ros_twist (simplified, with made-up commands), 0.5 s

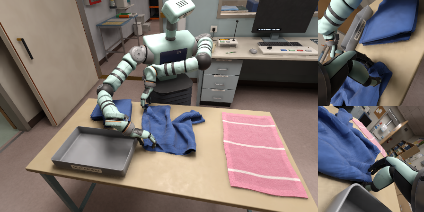R 610 -325 22, 10 18 -98, 51 84 21, 36, tips 13 15 104, 18 64 105, 3 63 105. L 320 -248 33, 2 11 -99, -65 75 7, 40, tips 13 -13 104, 18 -65 105, 3 -66 105. Base. Camera 1143 -416 653, -77 22 -60, 32 95 -5

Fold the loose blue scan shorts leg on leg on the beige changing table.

right_twist: {linear: {x: -0.005, y: -0.008, z: 0.009}, angular: {x: 0.00, y: 0.00, z: 0.00}}
right_gripper: {position: 0.036}
right_thumb: {thumb_x: 0.000, thumb_y: 0.000, thumb_z: 0.000}
right_index: {index_x: 0.000, index_y: 0.000, index_z: 0.000}
right_middle: {middle_x: 0.000, middle_y: 0.000, middle_z: 0.000}
left_twist: {linear: {x: -0.002, y: -0.014, z: 0.014}, angular: {x: 0.00, y: 0.00, z: 0.00}}
left_gripper: {position: 0.040}
left_thumb: {thumb_x: 0.000, thumb_y: 0.000, thumb_z: 0.000}
left_index: {index_x: 0.000, index_y: 0.000, index_z: 0.000}
left_middle: {middle_x: 0.000, middle_y: 0.000, middle_z: 0.000}
cmd_vel: {linear: {x: 0.000, y: 0.000}, angular: {z: 0.000}}
